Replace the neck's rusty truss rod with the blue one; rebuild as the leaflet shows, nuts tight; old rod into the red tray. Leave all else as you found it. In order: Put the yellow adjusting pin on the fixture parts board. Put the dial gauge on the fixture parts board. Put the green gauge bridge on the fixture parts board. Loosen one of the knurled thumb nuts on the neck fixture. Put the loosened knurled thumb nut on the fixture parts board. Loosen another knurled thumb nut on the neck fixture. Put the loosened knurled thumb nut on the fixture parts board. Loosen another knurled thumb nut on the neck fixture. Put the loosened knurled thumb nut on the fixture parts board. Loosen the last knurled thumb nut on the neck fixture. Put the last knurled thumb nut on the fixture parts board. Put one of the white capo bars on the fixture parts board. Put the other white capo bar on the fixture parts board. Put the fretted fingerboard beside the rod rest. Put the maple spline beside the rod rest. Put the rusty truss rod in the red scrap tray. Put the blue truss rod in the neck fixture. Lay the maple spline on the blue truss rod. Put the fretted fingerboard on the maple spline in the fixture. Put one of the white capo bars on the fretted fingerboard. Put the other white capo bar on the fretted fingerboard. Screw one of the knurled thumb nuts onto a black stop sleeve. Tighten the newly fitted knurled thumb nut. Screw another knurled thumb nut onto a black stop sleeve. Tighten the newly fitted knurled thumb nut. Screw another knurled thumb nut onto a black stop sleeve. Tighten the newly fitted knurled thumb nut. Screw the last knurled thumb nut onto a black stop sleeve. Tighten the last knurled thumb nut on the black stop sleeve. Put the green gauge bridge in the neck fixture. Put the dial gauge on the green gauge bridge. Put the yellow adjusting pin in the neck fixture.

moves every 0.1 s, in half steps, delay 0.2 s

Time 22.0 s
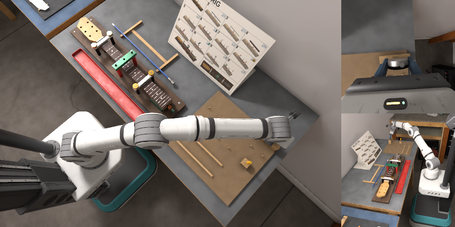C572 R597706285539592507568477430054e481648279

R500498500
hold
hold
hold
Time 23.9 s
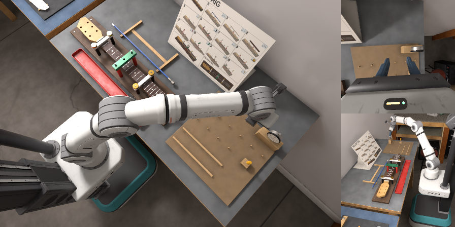C572 R571685300534594506569480430043e459626284

R377504569499500512500
R379504569499500512500
R379506569499500512500
R379506569499500510500
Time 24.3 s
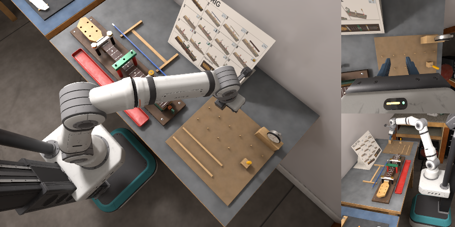C572 R546686314528596505569484430043e441615288

R379504569499502510500
R379504569497502512500
R379504571497500512500
R379504571499500512500
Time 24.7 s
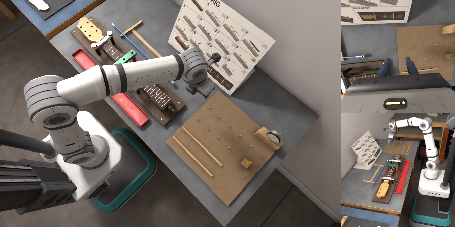C572 R521687328522598504570487429043e425610288

R379504569499500510500
R379504571499502510500
R377504571499502512500
R377504571499500512500
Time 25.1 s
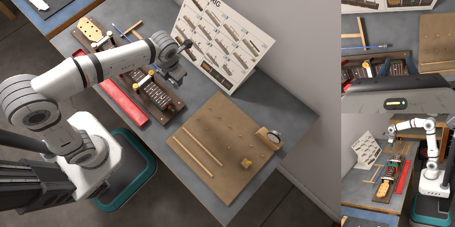C572 R496688342515599502570491429043e414608287

R379504571499500512500
R379504573499500512500
R379504571499502512500
R386508566499502510500
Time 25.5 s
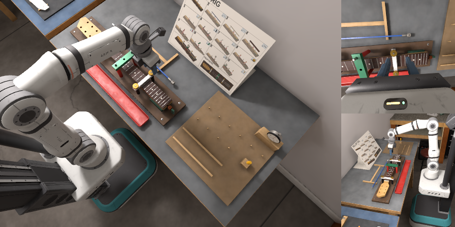C572 R471689356508600500570495429043e408607287

R400514561499500510500
R430522544
R461524526
R485518510
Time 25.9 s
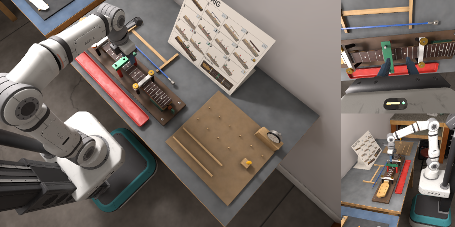C572 R448691368502600499570498428043e406607289

hold
R500500502
hold
hold
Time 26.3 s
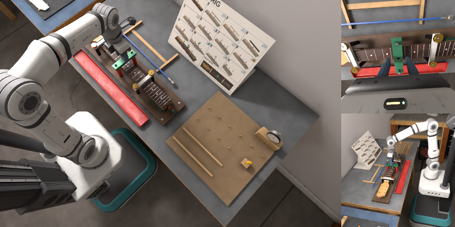C572 R442695372501600499570499428043e406607291

hold
R500510500
R500520500
R500526500
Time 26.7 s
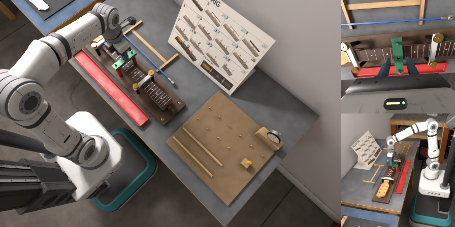C572 R443695372500600499570499428043e406607291

R500524500
R500518500
R500512500
hold
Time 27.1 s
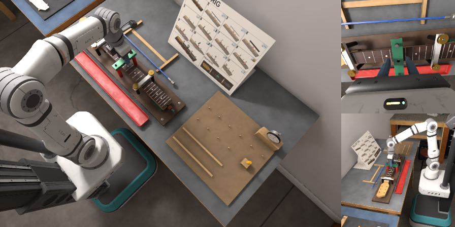C572 R443700372500600499570499428043e407607293

hold
R500500500500500502460
R500500500500500502460
R500500500500500500460
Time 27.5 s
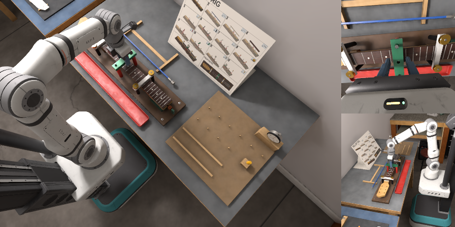C572 R443701372500600499570499428043e407608293

R500500500
hold
hold
hold
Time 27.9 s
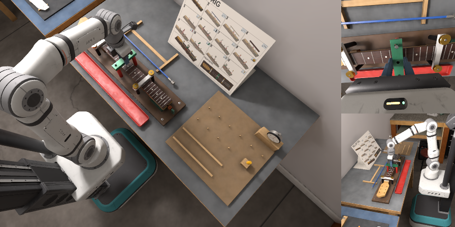C572 R443701372500600499570499428027e407608293

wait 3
R500486500
R500470500
R500452500
R502446498
R511442487
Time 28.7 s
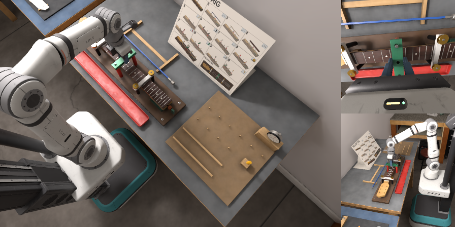C572 R443698372500600499570499428027e406607292

R523448469
R546470441
R570498418
R582518401
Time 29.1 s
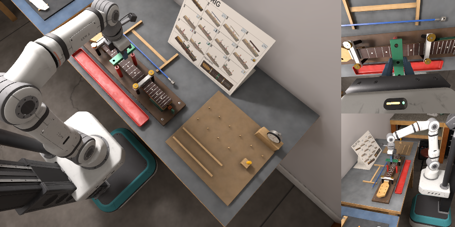C572 R445687369500600499570500428027e405607288

R584526397
R583528395
R585528394
R587530394
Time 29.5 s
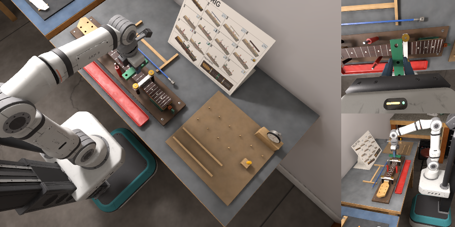C572 R460689351499600500570501428027e403606281

R587530394
R585530394
R585528394
R585530394
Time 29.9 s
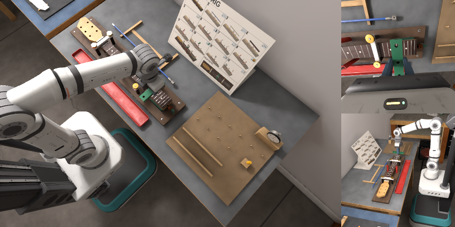C572 R477695329499600500570501428027e405606280

R588530396
R588530396
R587528394
R585530394
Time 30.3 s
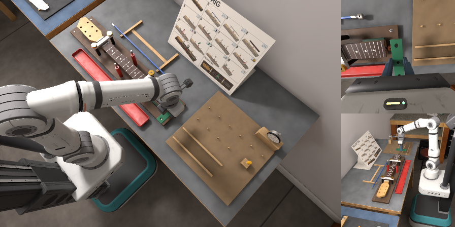C572 R495701308499600500570501428027e413607282

R585530394
R587530394
R586530396
R580534403
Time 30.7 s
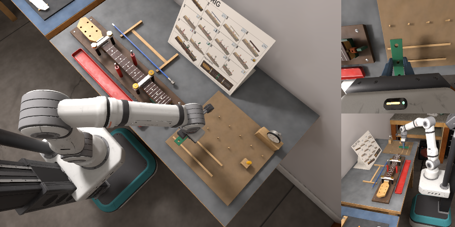C572 R512707287499600500570501428027e428610280

R569536414
R548536441
R527532469
R511520491
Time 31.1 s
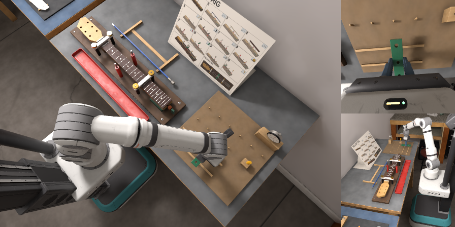C572 R528714267499600500570501428027e444616274

hold
hold
hold
R500506500
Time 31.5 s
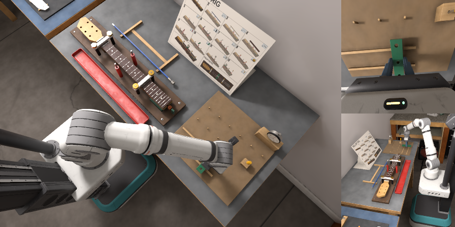C572 R532718263499600500570500428027e448619272

R498512500
R498514500
R500512500
R500508498
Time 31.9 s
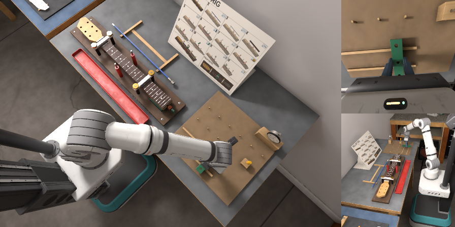C572 R531720263499600500570500428027e449619272

R500506498500500500513
R500500500
hold
hold
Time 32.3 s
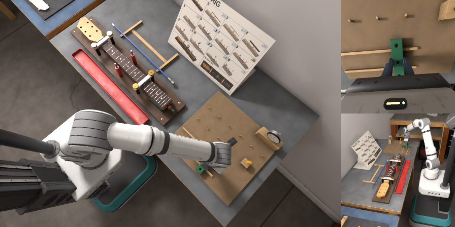C572 R531721263499600500570500428027e450619272

hold
hold
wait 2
R498482500
R494464505500506500500
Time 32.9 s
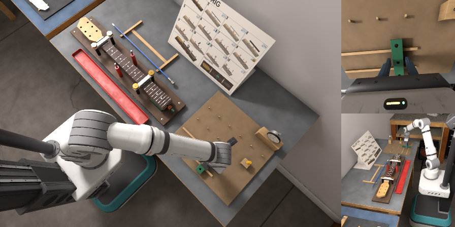C572 R531721263499600500570500428040e450619272

R478446520500522500500
R460440540500542500500
R439448565500564500500
R424466580500580500500
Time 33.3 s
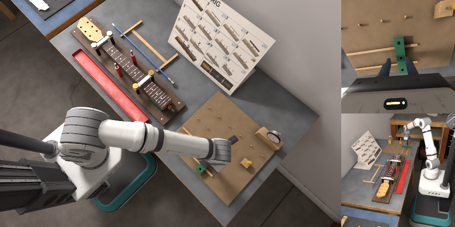C572 R529714266499600500562500422040e446617273

R417480587500590502500
R413482590500592502500
R413482590502592500500
R413480590502592500500
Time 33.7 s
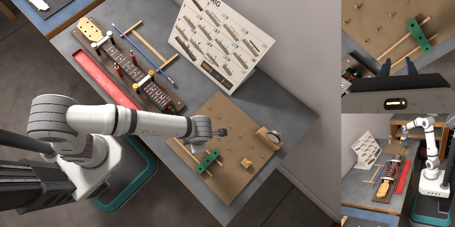C572 R513707282499600499510499400040e430611278

R413480590502594500500
R415482589500594502500
R413482590502592502500
R415482589502592502500
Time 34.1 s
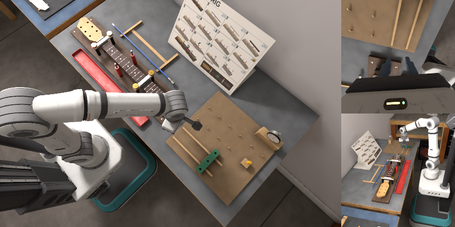C572 R496703300500600499447499415040e414607280

R413480592502592500500
R413482592502592500500
R413482590502592502500
R415482589502592502500
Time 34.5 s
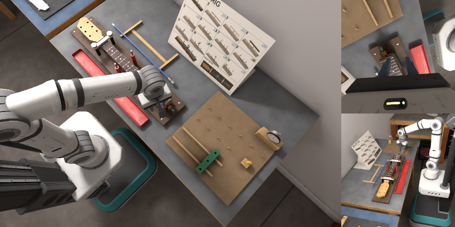C572 R478699318500600499406500465040e402606279

R421486585502586502500
R428494576502576502500
R451508553500554502500
R473518531500532502500
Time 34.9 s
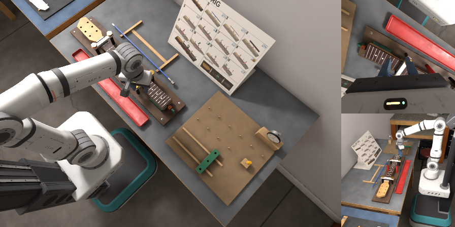C572 R461696336500600499404500527040e398606275

R489518513
R496508504502504500500
hold
hold
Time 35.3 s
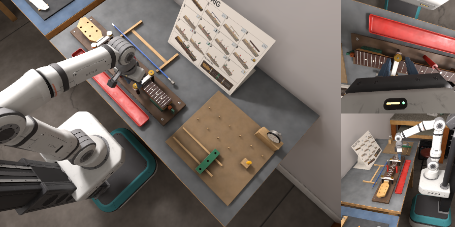C572 R456698341500600499411500546040e399606276

R500510500
R502518500
R502524500
R500522500
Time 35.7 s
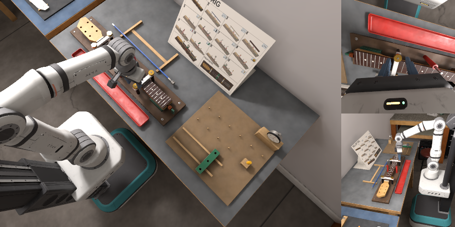C572 R456700341500600499411500546040e399606276

R500518500
R500510500
hold
hold
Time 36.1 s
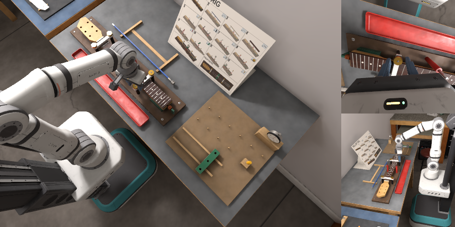C572 R456704341500600499411500546040e400606278

R500500500500500500460
hold
R500502500
hold
hold
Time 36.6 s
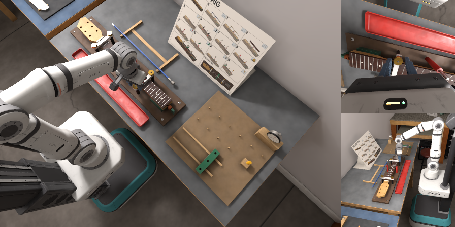C572 R456704341500600499411500546032e400606278

hold
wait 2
R500500500500450500500
R500500500500400500500
R500500500500376500500
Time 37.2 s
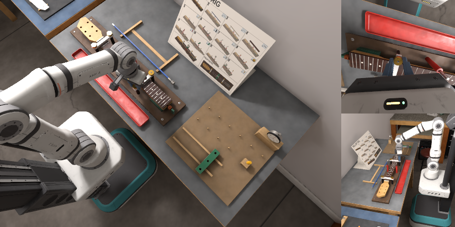C572 R456704341500600500411500546024e400606278

R500500500500374500500
R500500500500374500500
R500500500500374500500
R500500500500374500500
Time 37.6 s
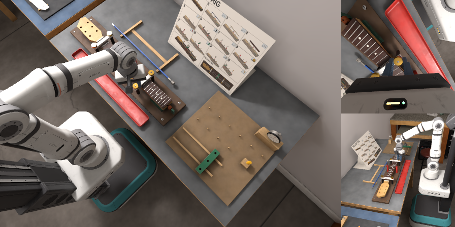C572 R456704341500600500404500471024e400606278

R502500500500374500500
R502500500500374500500
R502500500500374500500
R502500500500374500500
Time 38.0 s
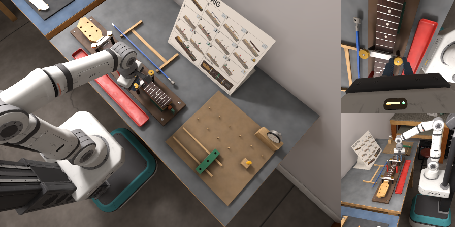C572 R456704341500600500463499407024e400606278

R502500500500374500500
R502500502500372500500
R502500502500372500500
R500500502500374500500
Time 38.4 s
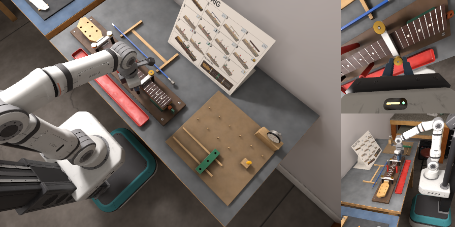C572 R456704341499600499549500413024e400606278

R500500502500374500500
R500500502502374500500
R500500502500374500500
R500500502500374500500
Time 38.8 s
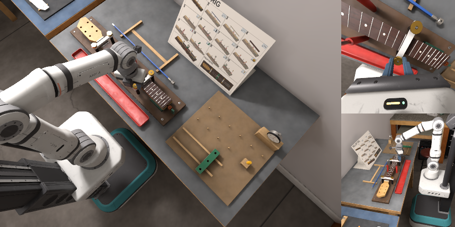C572 R456704341500600499599500484024e400606278

R500500502500374500500
R500500502500374500500
R500500502500374500500
R500500502500374500500
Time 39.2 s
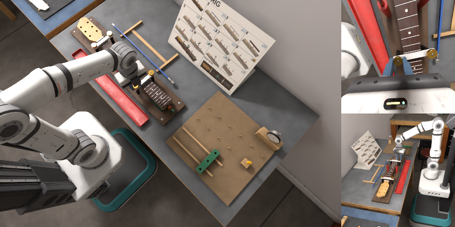C572 R456704341500600499574501567024e400606278

R500500502500374500500
R500500500500374500500
R500500500500382500510
R500500500500422500508
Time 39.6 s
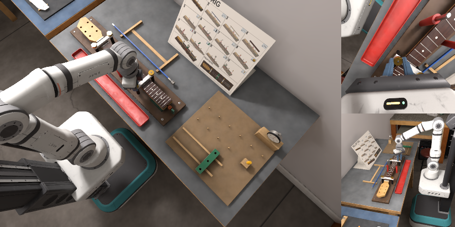C572 R456704341500600499494501600024e400606278

R500500500500474500500
R500500500500540500500
R500500500500594500500
R500500500500622500500
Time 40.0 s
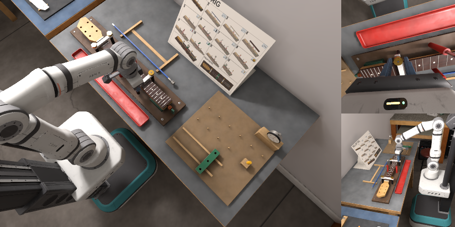C572 R456704341500600500442500582032e400606278

R500500500500626500500
R500500500500626500500
R500500500500626500500
R500500500500626500500
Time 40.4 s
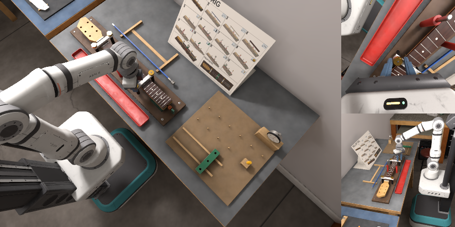C572 R456704341500600500514500599032e400606278

R500500500500626500500
R500500500500628500500
R500500500500628500500
R500500500500626500500
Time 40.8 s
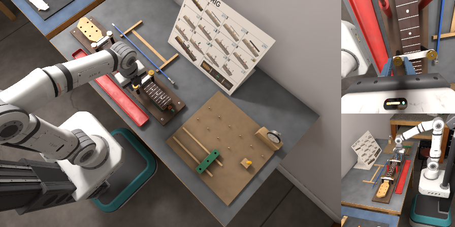C572 R456704341500600499586500551032e400606278

R500500500500626500500
R500500500500626500500
R500500500502626500500
R500498500502626500500
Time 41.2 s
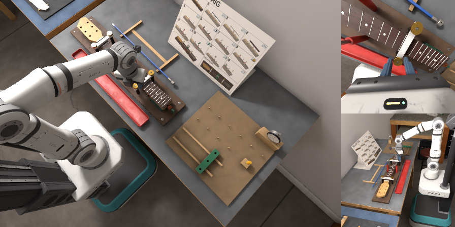C572 R456704341500600499594500465032e400606278

R498498500500626500500
R500500500500626502500
R500500500500628500500
R500500500500628500500
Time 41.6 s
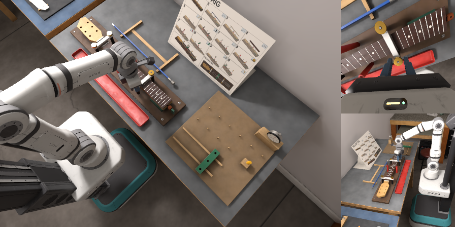C572 R456704341500600499531499405032e400606278

R500500500500626500500
R500500500500626500500
R500500500500626500500
R500500500500626500500
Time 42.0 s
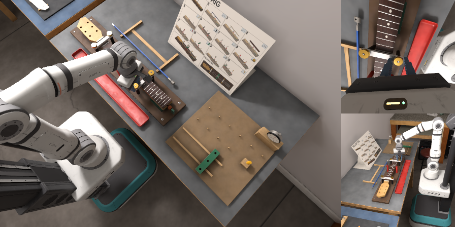C572 R456704341500600499445499417032e401606278

R500500500502618500468
R500500500500580500500
R500498500500526500500
R500500500500458500500
